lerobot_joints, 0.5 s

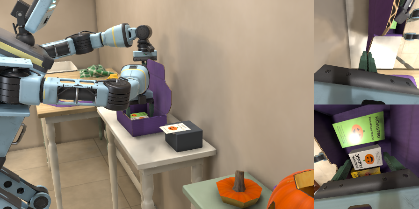R joints 111 15 -82 77 80 -93 -29, 572 -51 44, 0 0 -100, 100 0 0, 95. L joints 130 10 -87 42 98 -98 -69, 670 128 191, -3 -9 -100, -98 21 1, 2. Torso joints 344. Base. Camera 88 -1473 584, 35 88 -30, 93 -38 -2
{"right_j1.pos": 111.4, "right_j2.pos": 14.6, "right_j3.pos": -82.1, "right_j4.pos": 76.9, "right_j5.pos": 79.5, "right_j6.pos": -92.8, "right_j7.pos": -28.8, "right_grip.pos": 87, "left_j1.pos": 130.2, "left_j2.pos": 10.4, "left_j3.pos": -87.5, "left_j4.pos": 42.0, "left_j5.pos": 98.4, "left_j6.pos": -97.7, "left_j7.pos": -69.4, "left_grip.pos": 2, "t1.pos": 343.9, "forward.pos": 0.0, "left.pos": 0.0, "turn_left.pos": 0.0}

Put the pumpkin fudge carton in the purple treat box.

{"right_j1.pos": 116.1, "right_j2.pos": 15.0, "right_j3.pos": -78.2, "right_j4.pos": 79.7, "right_j5.pos": 83.1, "right_j6.pos": -99.0, "right_j7.pos": -8.6, "right_grip.pos": 92, "left_j1.pos": 129.9, "left_j2.pos": 10.5, "left_j3.pos": -87.5, "left_j4.pos": 42.2, "left_j5.pos": 98.3, "left_j6.pos": -97.4, "left_j7.pos": -69.5, "left_grip.pos": 0, "t1.pos": 344.9, "forward.pos": -0.1, "left.pos": 0.0, "turn_left.pos": 0.0}
